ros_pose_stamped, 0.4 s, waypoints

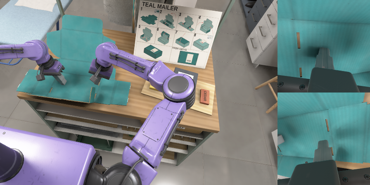R 502 -12 58, -2 33 -94, 5 -94 -33, 0. L 490 168 15, 0 -27 -96, -2 -96 27, 0. Camera 13 -270 749, 56 6 -83, 18 -98 6
right_pose: {position: {x: 0.5015, y: -0.0118, z: 0.0580}, orientation: {x: -0.986, y: -0.025, z: 0.007, w: 0.167}}
right_gripper: {position: 0.0000}
left_pose: {position: {x: 0.4897, y: 0.1684, z: 0.0151}, orientation: {x: 0.991, y: -0.009, z: 0.004, w: 0.135}}
left_gripper: {position: 0.0000}

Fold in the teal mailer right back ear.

right_pose: {position: {x: 0.5808, y: -0.1025, z: 0.0565}, orientation: {x: -0.963, y: 0.046, z: -0.013, w: 0.266}}
right_gripper: {position: 0.0003}
left_pose: {position: {x: 0.4902, y: 0.1707, z: 0.0034}, orientation: {x: 0.991, y: -0.008, z: 0.000, w: 0.131}}
